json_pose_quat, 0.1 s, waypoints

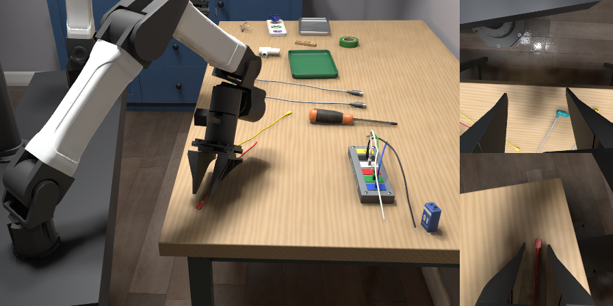R 324 -161 833, -25 -47 -85, -88 47 0, 28. L 285 285 992, -11 2 -99, 5 100 1, 75. Camera 283 -933 1369, 10 85 -51, 99 -13 -2
{"right": {"position": [0.324, -0.161, 0.833], "rotation": [0.236, 0.497, -0.824, 0.141], "gripper": 0.028}, "left": {"position": [0.285, 0.285, 0.992], "rotation": [0.054, -0.025, -0.998, -0.006], "gripper": 0.075}}

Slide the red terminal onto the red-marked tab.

{"right": {"position": [0.324, -0.161, 0.832], "rotation": [0.234, 0.496, -0.824, 0.140], "gripper": 0.024}, "left": {"position": [0.285, 0.286, 0.992]}}
